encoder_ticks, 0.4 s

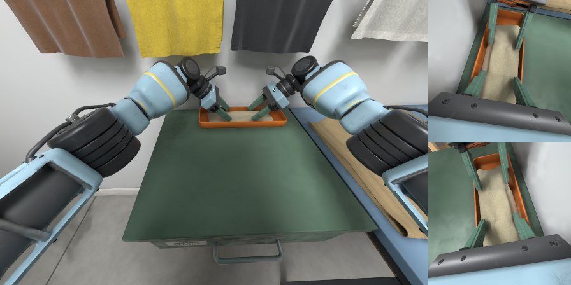R joints 122 16 -68 27 112 -87 -83, 728 -156 836, 1 68 -73, 100 4 5, 58. L joints 122 -4 -67 24 104 -73 -68, 722 -53 840, 7 -68 -73, -100 -2 -8, 58. Torso joints 252. Base. Head 0 45. Camera 242 0 1154, 71 0 -71, 0 -100 0
3432,2234,1273,2360,3317,1060,1099,58,3438,1998,1287,2318,3229,1218,1271,58,252,0,0,2048,2047,2560

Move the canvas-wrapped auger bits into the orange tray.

3432,2239,1274,2371,3315,1069,1106,53,3441,1996,1288,2312,3229,1215,1266,54,252,0,0,2048,2046,2558
